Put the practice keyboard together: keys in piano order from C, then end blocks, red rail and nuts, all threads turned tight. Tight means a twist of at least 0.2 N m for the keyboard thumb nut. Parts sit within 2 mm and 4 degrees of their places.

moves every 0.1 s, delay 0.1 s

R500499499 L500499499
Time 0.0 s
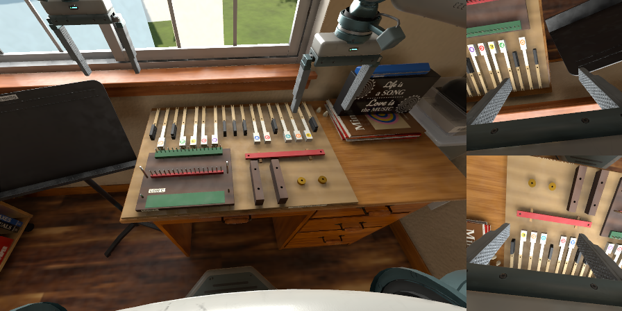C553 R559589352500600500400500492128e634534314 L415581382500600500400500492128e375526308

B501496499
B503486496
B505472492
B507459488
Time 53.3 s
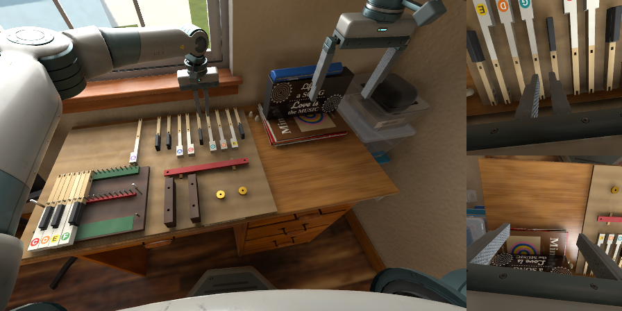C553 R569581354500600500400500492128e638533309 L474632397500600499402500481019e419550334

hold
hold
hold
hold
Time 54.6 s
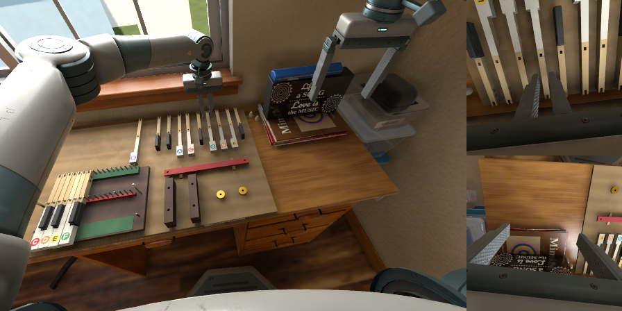C553 R569581354500600500400500492128e638533309 L476637399500600500402500482019e422553334

L499514499
L499510499
hold
hold
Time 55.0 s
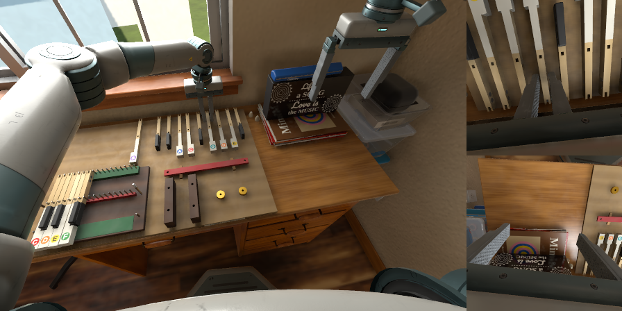C553 R569581354500600500400500492128e638533309 L476642399500600499402500482019e423556335

L499500498501500500490
hold
hold
L499499499
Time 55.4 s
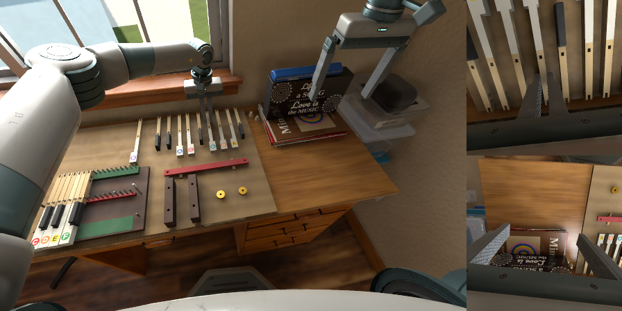C553 R569581354500600500400500492128e638533309 L476642399500600500402500482012e422556335

L499497499
L500489499500500500496
L499478498
L494463493
L485454485
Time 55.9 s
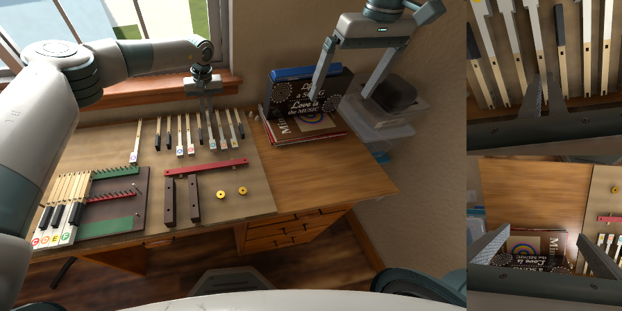C553 R569581354500600500400500492128e638533309 L476639399500600500402500482012e422555334

L472457473
L461466462
L454476455e440478478
L451481452
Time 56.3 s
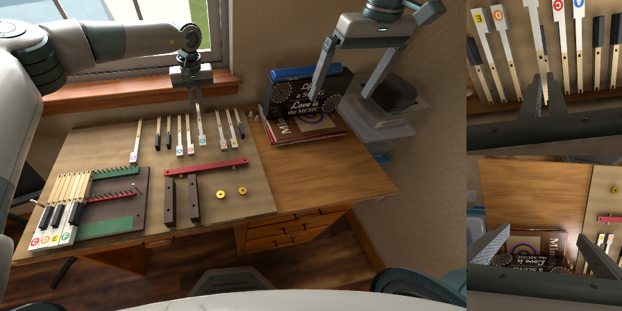C553 R569581354500600500400500492128e638533309 L467626391499600501402500482012e410546331

L450484451
L449488450
L448491449
L448494449
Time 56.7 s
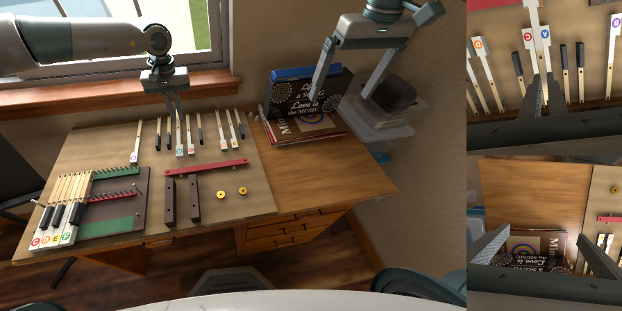C553 R569582354500600500400500492128e639533309 L451621375500600501402500482012e389540322

L448497449
L448499449e449499457
L448500449e451500454
L448499450e453501451
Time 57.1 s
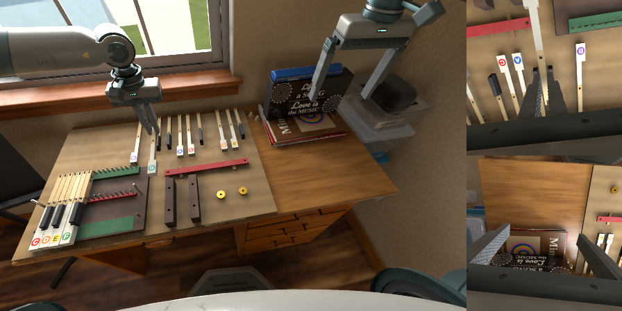C553 R569582354500600500400500492128e639533309 L435620359500600501402500482012e371539308

L448500449e455503448
L449499449
L449499449
L449499450
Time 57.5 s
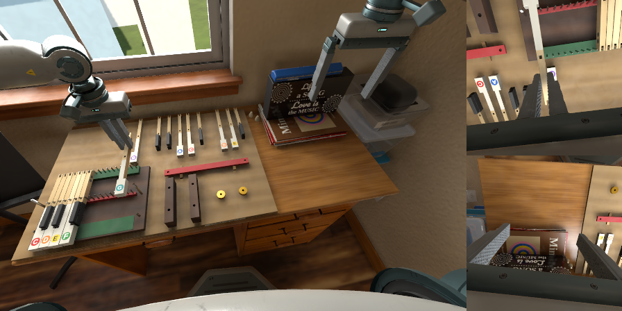C553 R569581354500600500400500492128e639533309 L418620344500600501402500482012e355539291

L449499450
L451500452
L457503457
L465507465
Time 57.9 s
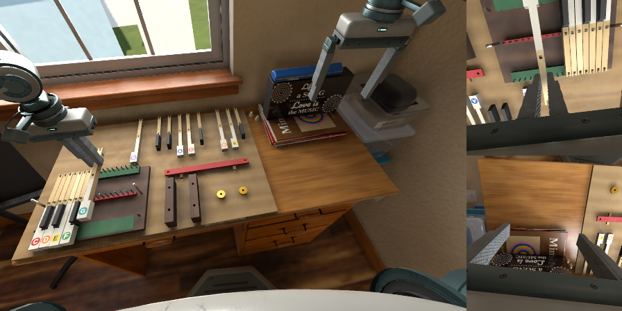C553 R569581354500600500400500492128e639533309 L403620330500600501402500482012e343543270

L477514476
L487519486
L495516493
hold
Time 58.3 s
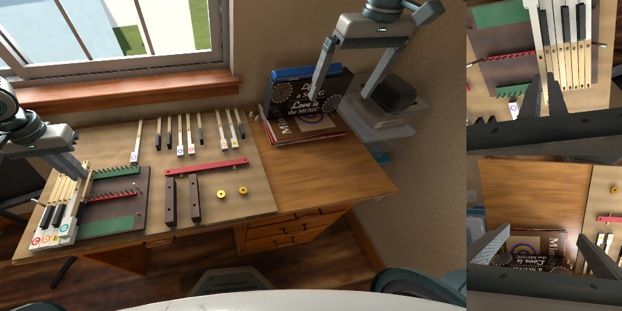C553 R569581354500600500400500492128e639533310 L394624321500600500402500481012e338548258

hold
hold
hold
hold
hold
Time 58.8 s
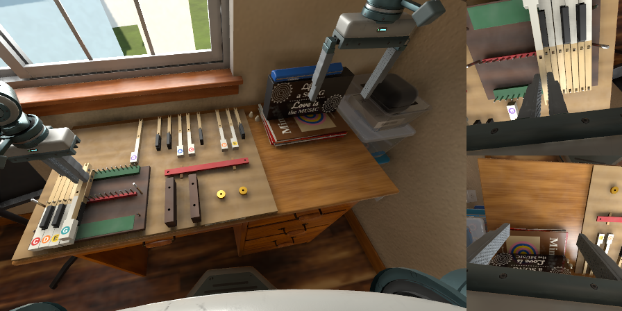C553 R569581354500600500400500492128e639533310 L394626320500600500402500482012e338549257

hold
L502499500e501497504
Le501497504
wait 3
L501501499
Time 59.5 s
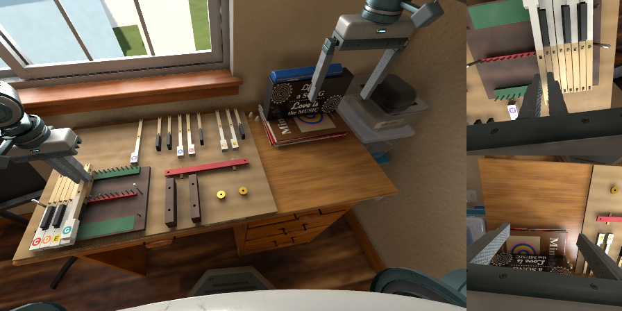C553 R569582354500600500400500492128e639533309 L394627320500600500402500482012e338549257

L501503499500501500500
L501508499
L500512499
L500516499
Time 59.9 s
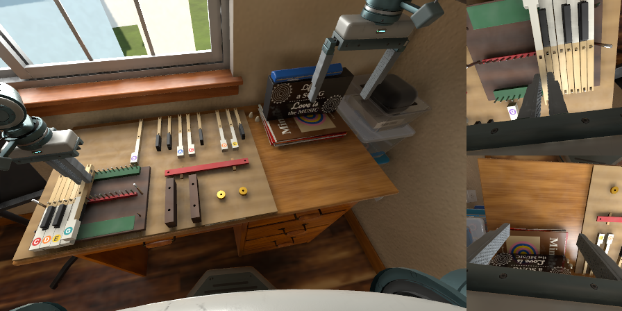C553 R569582354500600500400500492128e639533309 L394628320500600500402500482012e338549258

L500518499500500500510
L500514499500500500507
hold
L501502499
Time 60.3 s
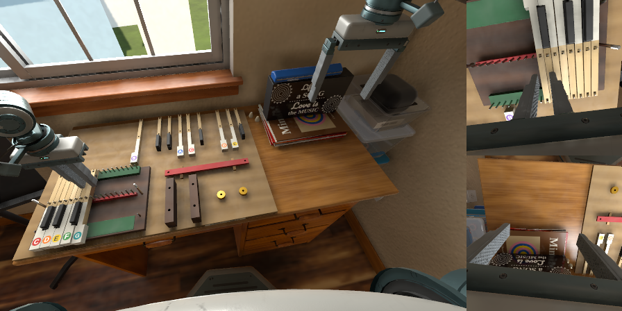C553 R569582354500600500400500492128e639533309 L394634320500600500402500482019e338551258

L501498499
L502490501
L503482505
L511481520e507488522
